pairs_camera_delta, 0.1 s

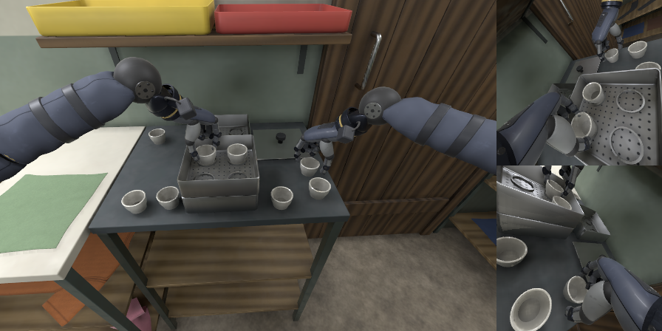R 171 -5 605, 0 77 64, -75 -43 51, 41, tips 15 8 124, 15 85 126, 6 44 74, -10 40 66, -22 39 60. L -105 -38 550, 0 77 64, -66 48 -58, 27, tips 15 -17 124, 15 -73 126, 6 -45 64, -10 -42 57, -22 -41 52. Base. Head 0 40. Camera 417, 0 -77 -64

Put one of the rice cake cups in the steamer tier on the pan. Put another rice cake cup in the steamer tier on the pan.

R: position x=+0 y=+0 z=+0 grip=-7 thumb thumb_x=+0 thumb_y=+5 thumb_z=+0 index index_x=+0 index_y=-4 index_z=+0 middle middle_x=+0 middle_y=+0 middle_z=+0 ring ring_x=+0 ring_y=+0 ring_z=-1 little little_x=+0 little_y=+0 little_z=+0 | L: position x=+0 y=+0 z=+0 grip=-1 thumb thumb_x=-1 thumb_y=+1 thumb_z=+0 index index_x=+0 index_y=-1 index_z=+0 middle middle_x=+0 middle_y=+1 middle_z=-1 ring ring_x=+0 ring_y=+0 ring_z=+0 little little_x=+0 little_y=+0 little_z=+0 | base forward=+0 left=+0 turn_left=+0.0 | head pan=+0.1 tilt=+0.0
